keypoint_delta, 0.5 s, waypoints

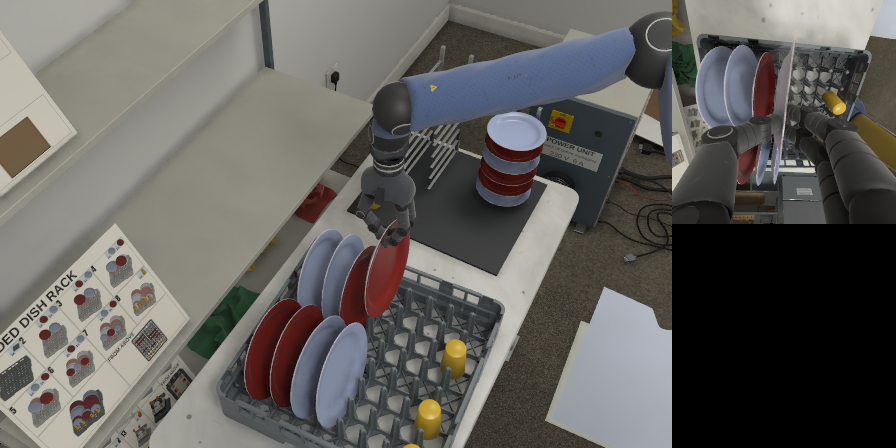R 96 1141 973, 2 100 -10, 90 -6 -43, 0, tips 0 -13 174, 15 7 177, -15 6 178. Base. Camera 2219, -1 75 66, 100 1 0

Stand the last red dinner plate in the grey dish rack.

R506581499501500499501500500t500516493i500481489m500478487
